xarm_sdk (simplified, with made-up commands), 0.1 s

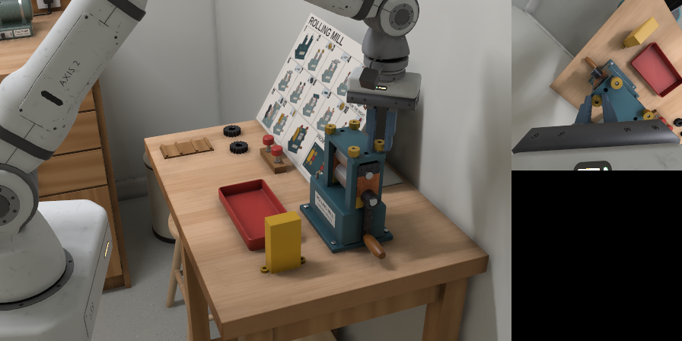R 650 154 1058, 0 0 -100, -91 41 0, 18. Base. Camera 396 -794 1551, 4 87 -49, 100 -6 -3
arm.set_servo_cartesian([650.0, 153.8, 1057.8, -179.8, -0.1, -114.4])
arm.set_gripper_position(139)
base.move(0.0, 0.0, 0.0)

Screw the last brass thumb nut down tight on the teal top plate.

arm.set_servo_cartesian([650.3, 153.8, 1057.6, -179.7, 0.1, -142.9])
arm.set_gripper_position(2)
base.move(0.2, 0.0, 0.0)
